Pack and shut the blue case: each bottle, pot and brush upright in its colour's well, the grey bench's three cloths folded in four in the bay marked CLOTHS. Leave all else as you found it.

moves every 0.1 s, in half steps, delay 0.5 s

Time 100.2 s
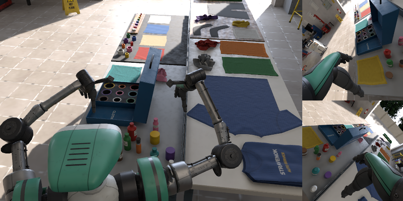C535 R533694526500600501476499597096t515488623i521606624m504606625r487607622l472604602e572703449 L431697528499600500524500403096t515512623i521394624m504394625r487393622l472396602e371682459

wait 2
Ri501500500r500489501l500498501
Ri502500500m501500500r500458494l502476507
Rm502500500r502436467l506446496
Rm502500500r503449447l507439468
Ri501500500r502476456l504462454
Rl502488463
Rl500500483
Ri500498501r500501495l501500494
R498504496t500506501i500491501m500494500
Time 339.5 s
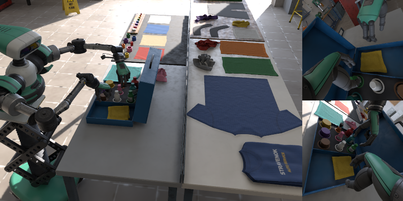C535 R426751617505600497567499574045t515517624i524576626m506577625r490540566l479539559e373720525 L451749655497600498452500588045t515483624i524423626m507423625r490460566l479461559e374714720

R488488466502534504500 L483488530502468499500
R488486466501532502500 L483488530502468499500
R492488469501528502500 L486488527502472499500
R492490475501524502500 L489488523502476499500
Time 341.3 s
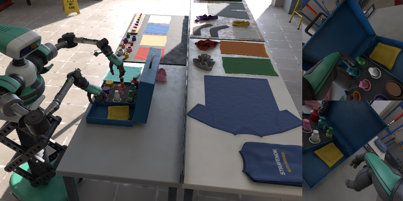C535 R421744598500600500597500522045t515517624i524576626m506577625r490540566l479539559e366715514 L442742671500600500411500545045t515483624i524423626m506423625r490460566l479461559e355709733

B496527499
B496531499
B495534499
B494537499
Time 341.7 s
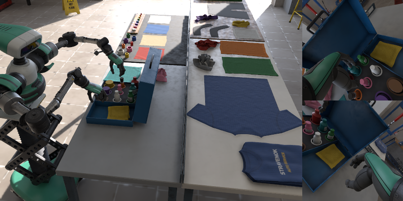C535 R420744603500600500598500522045t515517624i524576626m506577625r490540566l479539559e366715517 L442742676500600500411500546045t515483624i524423626m506423625r490460566l479461559e355709737

L499500503 B494541499
B493544498
B493546498
B493549498
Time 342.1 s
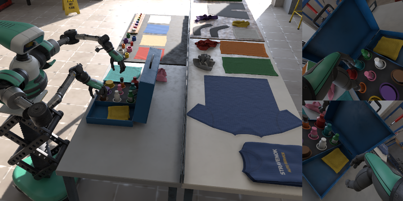C535 R420744615500600500598500522045t515517624i524576626m506577625r490540566l479539559e365715529 L442742687500600500411500546045t515483624i524423626m506423625r490460566l479461559e355709749

B492551499
B492553498
B492555498
B492557498
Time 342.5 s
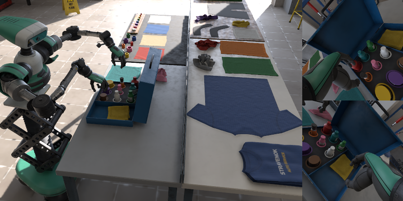C535 R419744632500600500598500521045t515517624i524576626m506577625r490540566l479539559e364715546 L442742705500600500411500546045t515483624i524423626m506423625r490460566l479461559e355709766

B491557498
B491558498
B491558498
B491558498
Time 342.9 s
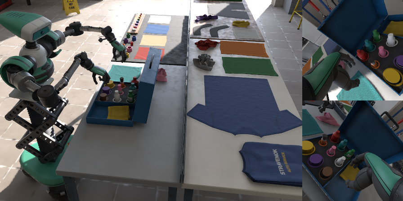C535 R419744654500600500598500521045t515517624i524576626m506577625r490540566l479539559e363715568 L442742727500600500412500547045t515483624i524423626m506423625r490460566l479461559e355709788

B491558498
B491558498
B492557498
B492556498
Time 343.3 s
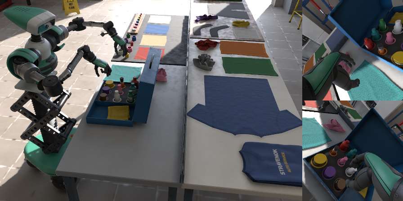C535 R419744679500600500598500520045t515517624i524576626m506577625r490540566l479539559e363715592 L442742752500600500412500547045t515483624i524423626m506423625r490460566l479461559e356709812

B492554498
B492552498
B492550498
B492548498
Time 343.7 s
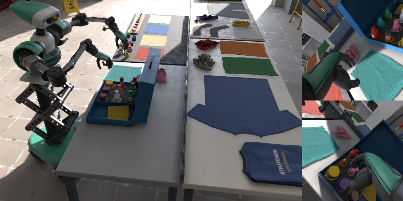C535 R418744704500600500598500520045t515517624i524576626m506577625r490540566l479539559e362715617 L442742776500600500412500548045t515483624i524423626m506423625r490460566l479461559e356709837

B493545499
B494542499
B494539499
B495535498
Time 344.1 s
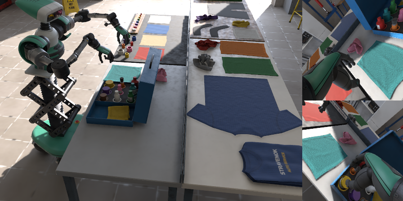C535 R418744727500600500598500519045t515517624i524576626m506577625r490540566l479539559e361715641 L443742799500600500412500548045t515483624i524423626m506423625r490460566l479461559e357709861

B495532499
B496528499
B496525499
B497521499
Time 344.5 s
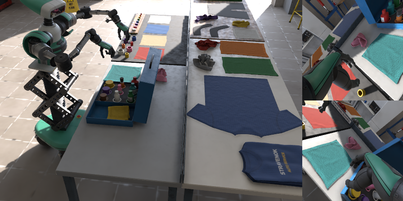C535 R418744746500600500598500519045t515517624i524576626m506577625r490540566l479539559e361715661 L443742818500600500413500549045t515483624i524423626m506423625r490460566l479461559e358709881

B497516499
B498512500
B499508500
hold
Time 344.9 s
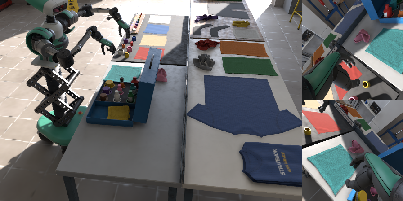C535 R418744759500600500598500518045t515517624i524576626m506577625r490540566l479539559e361715675 L443742830500600500413500549045t515483624i524423626m506423625r490460566l479461559e358709895

hold
hold
hold
hold
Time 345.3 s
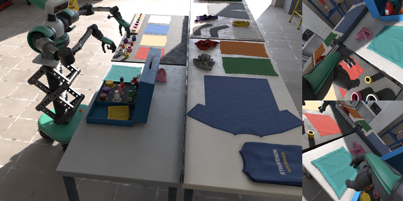C535 R418744765500600500598500518045t515517624i524576626m506577625r490540566l479539559e360715682 L443742837500600500413500549045t515483624i524423626m506423625r490460566l479461559e358709902

hold
R503506496t500496500i500504500m500504500 L501506493t500504500i500496500m500496500
R506512488500502500500t500492500i500508500m500508500 L502512481500498500500t500508500i500493500m500492500
R511520481502504499500 L502520468498496501500
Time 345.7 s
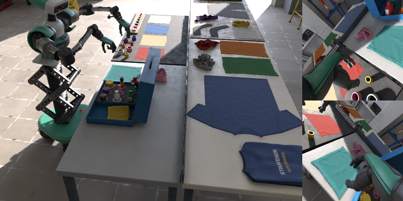C535 R418744765500600500598500518045t515517624i524576626m506577625r490540566l479539559e360715683 L443742837500600500413500549045t515483624i524423626m506423625r490460566l479461559e359709903

R515528475502506499500 L502528457497496499500i500496500
R519540469502506499500 L505540445497494499500
R522548463502508499500 L507546435497494499500
R529552458504508498500 L507550426497494499500
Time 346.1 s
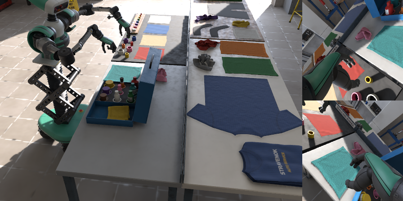C535 R419745765500600500598500518049t515515624i524578626m506579625r490540566l479539559e360715683 L443743836500600500413500549049t515485624i524421626m507421625r490460566l479461559e359709903

R531556454504510498500 L506552424496492500500
R531560452504510498500 L506554424496492500500
R529560453504510498500 L505556427497492499500e541518461
R527562459503508496500e481516489 L506562433497494499500
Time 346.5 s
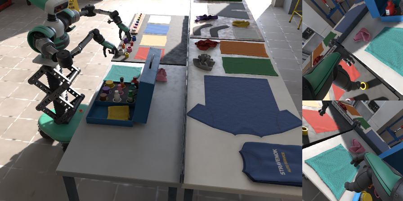C535 R422752759500600501599499514060t515509624i524584626m506584625r490540566l479539559e357718680 L444750826500600498411501546060t515491624i524416626m507416625r490460566l479461559e363711900

R527564463501506497500 L507566439497494499500
R525564473502504499500 L506570446
R520562482 L504572456
R515554489 L503564465
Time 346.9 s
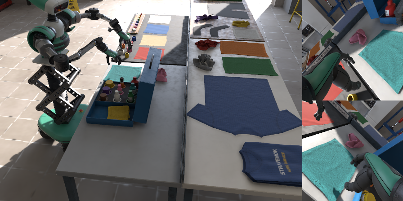C535 R429765749501600504600498507060t515509624i524584626m506584625r490540566l479539559e353723676 L445761809500600495409502541060t515491624i524416626m507416625r490460566l479461559e372716892

R512542492 L502552472
R508528494 L502536481
R505520496 L501524488
L499510494
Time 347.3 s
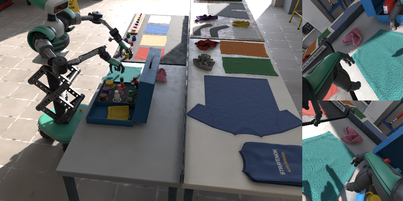C535 R434779742502600506600498503060t515509624i524584626m506584625r490540566l479539559e350728675 L447776797500600494407502538060t515491624i524416626m507416625r490460566l479461559e380721883

R500502500
hold
hold
R503504501 L501506502
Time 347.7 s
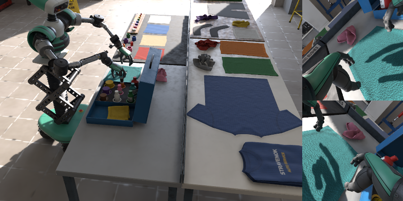C535 R437787741502600506600498503060t515509624i524584626m506584625r490540566l479539559e349731677 L447786791500600494408502538060t515491624i524416626m507416625r490460566l479461559e382727878

R503512501 L503514501
R503516501 L503516501
R503516501 L503514501
R500512500 L501514502
R500510500 L500512500
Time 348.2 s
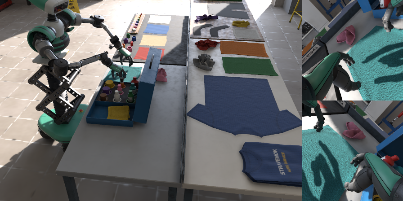C535 R437788740503600506600497503060t515509624i524584626m506584625r490540566l479539559e349732677 L447787791500600494408502538060t515491624i524416626m507416625r490460566l479461559e383727877

R500510500 L497512499
R500510500 L497510499
Re503496501 L500506500
L500506500
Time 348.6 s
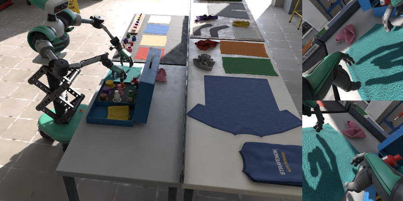C535 R438791741502600506600497503060t515509624i524584626m506584625r490540566l479539559e350733678 L448790791500600494408502538060t515491624i524416626m507416625r490460566l479461559e382729876

hold
Rt501500501 Lt501500500
Rt501505500i500498500m500497500 Lt501496500i500502500m500503500
Rt501506500i500495500m500495500 Lt501494500i500505500m500505500
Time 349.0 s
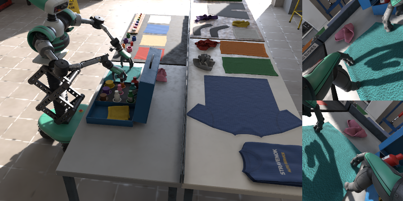C535 R438793741503600506600497503061t515509624i524584626m506584625r490540566l479539559e350734678 L448792791500600494407503538060t515491624i524416626m506415625r490460566l479461559e382730876

R500506500
Rt500505500i500495500m500495500 Li500505500m500505500
Rt500504500i500495500m500495500 Lt500495500i500505500m500505500
Rt500504500i500495500m500495500 Li500505500m500505500
Rt500504500i500495500m500495500 Lt500496500i500506500m500505500
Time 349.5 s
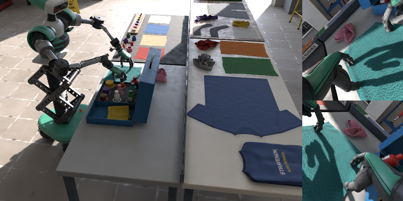C535 R438793741502600506600497503058t515510624i524583626m506583625r490540566l479539559e350733678 L448792791500600494408503538059t514490624i524417626m506417625r490460566l479461559e382730876

Rt500504500i500494500m500495500 Lt500496500i500506500m500505500
Rt500505500i500494500m500495500 Lt500495500i500506500m500505500
Ri500494500m500495500 Li500506500m500505500
Rt500505500i500494500m500495500 Lt500495500i500506500m500504500
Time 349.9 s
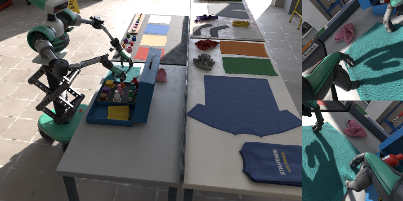C535 R438793741503600506600497503049t515514624i524577626m506577625r490540566l479539559e350733678 L448792791500600494408503538049t515486624i524423626m506422625r490460566l479461559e382730876

Rt500505500i500494499m500496500 Lt500495500i500506499m500504500
Ri500494499m500496500 Lt500495500i500507499m500504500
Rt500505500i500494500m500496500 Lt500495500i500506500m500504500
Rt500505500m500496500 Lt501494500m500504500
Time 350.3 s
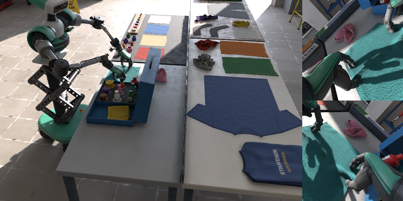C535 R438793741503600506600497503040t515517624i524571626m506572625r490540566l479539559e350733678 L448792791500600494408503538040t515484624i524429626m507428625r490460566l479461559e382730876

Rt500505500i500496500m500495500 Li499505500m500504500
Rt500505500i500494500m500496500 Lt500494500i499506500m500504501
Rt500505500i500494500m500495500 Lt500494500i500506500m500504501
Rt500506500i499494500m500495500 Lt500494500i500506500m500505500
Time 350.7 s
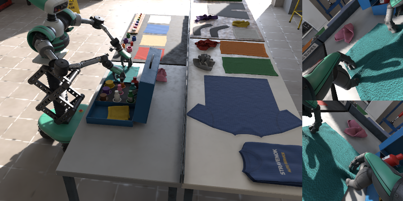C535 R438793741503600506600497503031t515520624i524564625m506567625r490540566l479539559e350733678 L448792791500600494408503538030t514480624i524436625m507433625r490460566l479461559e382730876

Rt500506500i499493499m500495500 Lt500494500i500507500m500506500
Rt500506500i499493499m500495500 Lt500494499i500507499m499506499
Rt500506500i500493499m500495500 Lt500493499i500508498m499506499
Rt500506500i500495499m500495500 Lt500493499m500506499
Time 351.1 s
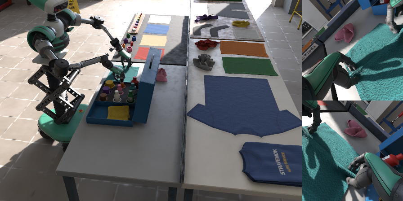C535 R438793741503600506600497503021t515524624i524559626m506561625r490540566l479539559e350733678 L448792791500600494408503538021t515475625i524442626m507437626r490460566l479461559e382730876

Rt500507500i500495499m500495500 Lt500498500m500505500
Rt500503499m500494500 Li499501500m500505500
Rm499494499 Lm500506500
Rt500510498i498497499m499496498 Lm500506500
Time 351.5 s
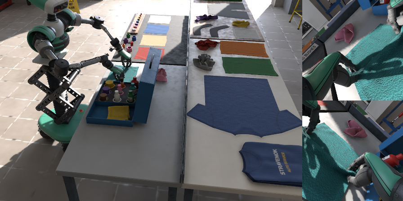C535 R438793741503600506600497503009t515530625i524552626m507556625r490540566l479539559e350733678 L448792791500600494408503538009t515470625i524449626m506444625r490460566l479461559e382730876

Rt501519495i497494498m499494496r500500498l500500498 Lt500491498i498504499m499503498
Rt502527491i496490496m499491494r500500497 Lt501481495i497508497m499506496r500500497l500500498
Rt503527490i496489495m499490494l501500497 Lt502474491i496511495m498510493
Rr500500497 Lt503473491i496511495r500500497l501500497
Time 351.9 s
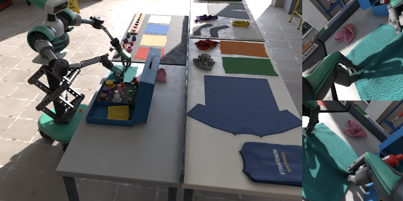C535 R438793741503600506600497503005t515531625i525549625m507551626r490540566l479539559e350733678 L448792791501600494408503538006t515470625i525450626m507448626r490460566l479461559e382730876

Rr500500497l501500498 Lm499511494r500500497
Rr500500497l500500498 Lt503475491r500500497l501499498
Ri498488495r500500497l500500498 Lr500500497l500500498
Rr500500497l500500498 Lr500500497l500500498
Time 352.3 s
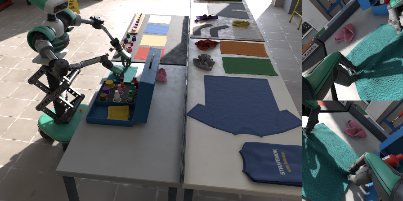C535 R438793741503600506600497503002t515533625i524549625m507551625r490540564l479539557e350733678 L448792791501600494408503538004t515469625i524451625m506449626r490460565l479461558e382730876

Rl500501498 Ll500500498
R501506497r500501498l500501498 Lr500499497l500499498
Rm497489494 Ll500499498
Rr500501498l500501499 Ll500499498
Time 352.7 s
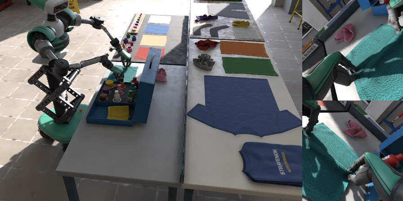C535 R438793741503600506600497503001t515534625i522550625m508551625r490540561l479540555e350733678 L448792790500600494408503538003t514467625i521450626m505449625r490460561l479460556e382730876

R501504497r499501499l500501499 L502506504r499499499
R499498498t502526491 L500500504l500499499
R496490497r499501499 L498492505r499499499
R495484498r500502499 L497484504r500499499
R496478500 L496478502i499514494
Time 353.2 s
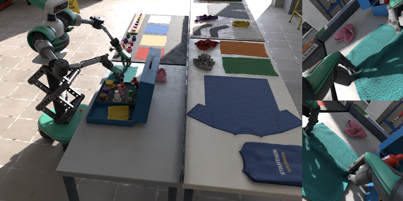C535 R438793741503600506600497503001t516534625i525549625m506551625r490541558l479541552e350733678 L448792790500600494408503538003t514467625i521450626m505449625r490459558l479460553e382730876

R496478500m503491495 L495476503e501484506
R494478501 L495474503r500499500
R494470501 L494466501i495512495
R493462499m498490495 L490460502m500512494
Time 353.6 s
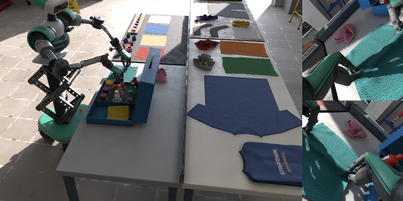C535 R437792741502600506600497503000t516535625i525550626m502549624r490541557l478542551e350733678 L447792791500600494408502538003t514467625i521449626m505449625r490458556l478458551e382729876

R489454501 L487452502
R483450501 L483446501t503474491
R477448502499500503500t501525490m502490495 L477448502502500504500
R475450503500500504500e497474488 L471450505502498508500
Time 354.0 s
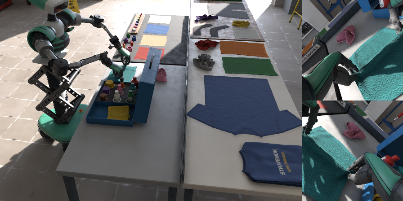C535 R436787741503600506600497503000t517535625i526550626m507550625r490543556l478542551e349732677 L447787791500600494407503538002t515467625i526451625m505449626r490458556l478458551e382727878

R469456506502498513500 L465456506502498513500m497512494
R465460506502496519500 L461460505501498517500t502473490
R462462505503494521500 L458466504503496521500e502476504
R458468504503496521500 L455470504503496521500
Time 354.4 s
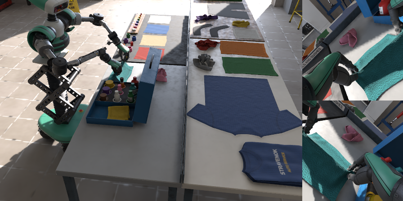C535 R434778741503600506600497503000t517535625i526550626m502548625r490543556l478542551e348728675 L444777791500600494407503538002t515468625i525452625m508450626r490457556l478458551e382723880

R456472505503496521500 L452474505503496521500
R454476506502496519500 L450478506502496519500
R450480506502496514500 L448482507502498513500
R448488507502498508500 L446486508502500508500
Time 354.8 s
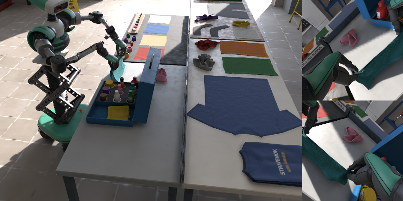C535 R427768742495600506600505504000t517535625i526550626m503548625r490543556l478542551e348724673 L436767793492600495407495536002t515468625i525452625m508450626r490457556l478458551e381720882

R445494506 L443492507502500504500
R443496507 L443498507
R443500507 L443502507
R445504506e478492486 L443504507
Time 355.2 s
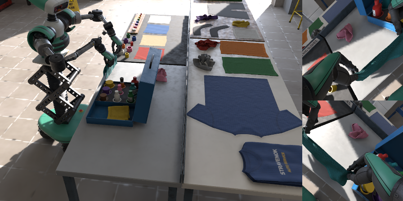C535 R417762743481598508598519507000t517535625i526550626m503548625r490543556l478542551e347721672 L425762794478598497408481533002t515468625i525452625m508450626r490457556l478458551e381716883

R448512507 L445510506
R454522506 L448518507e485496516
R464536504 L461534505e486504513
R477546502 L474546501
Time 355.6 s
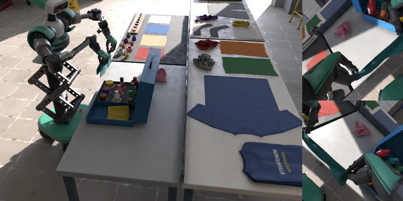C535 R406760745477597509597522508000t517535625i526550626m503548625r490543556l478542551e343720668 L413760796476597497408478533002t515468625i525452625m508451626r490457556l478458551e378716887

R487550502 L486552502
R494550501 L493552503
R498538501 L496540502
R497524499 L497526499
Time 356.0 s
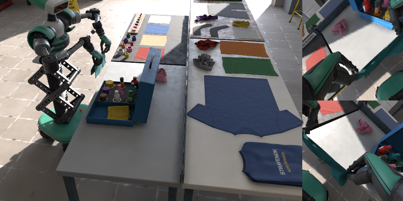C535 R394764746477597509597522508000t517535625i526550626m503548625r490543556l478542551e337721665 L400763797476597497408478533002t515468625i525452625m508451626r490457556l478458551e373716891

R497512499 L497512499
L500504500
R500500500
hold
